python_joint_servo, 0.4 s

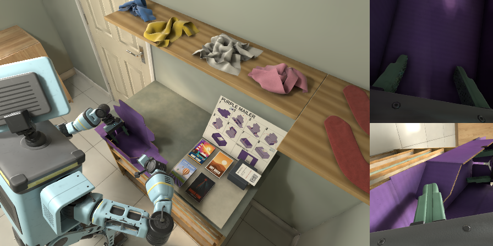R joints 89 67 -90 118 115 -39 24, 400 -168 890, 3 77 -64, -8 64 76, 0. L joints 49 18 -29 107 59 -95 136, 450 62 858, 0 -58 -82, -100 0 0, 72. Torso joints 439. Base. Camera 103 -748 2015, 47 40 -79, 65 -76 1
right.servo_j([1.559, 1.170, -1.574, 2.059, 2.002, -0.688, 0.421])
right.gripper.move(0.000)
left.servo_j([0.863, 0.320, -0.513, 1.871, 1.035, -1.662, 2.382])
left.gripper.move(0.072)
torso.move(0.439)
base.move(0.000, 0.000, 0.000)

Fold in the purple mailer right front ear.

right.servo_j([1.608, 1.017, -1.610, 2.045, 1.857, -0.630, 0.632])
left.servo_j([0.856, 0.323, -0.518, 1.860, 1.026, -1.657, 2.372])
